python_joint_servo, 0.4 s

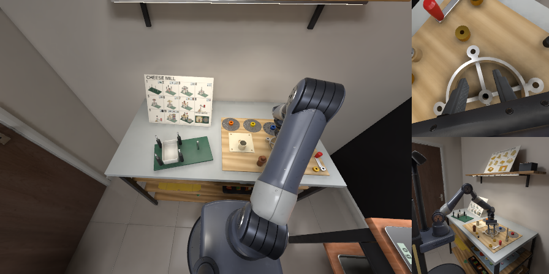R joints 22 51 77 -33 63 -59, 466 -286 41, -29 -41 -86, -82 58 0, 43. Torso joints 521. Base. Camera 17 155 680, 62 2 -79, 3 -100 0
arm.servo_j([0.392, 0.894, 1.348, -0.584, 1.106, -1.024])
arm.gripper.move(0.043)
torso.move(0.521)
base.move(0.000, 0.000, 0.000)

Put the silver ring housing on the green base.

arm.servo_j([0.393, 0.927, 1.347, -0.590, 1.081, -1.008])
arm.gripper.move(0.021)
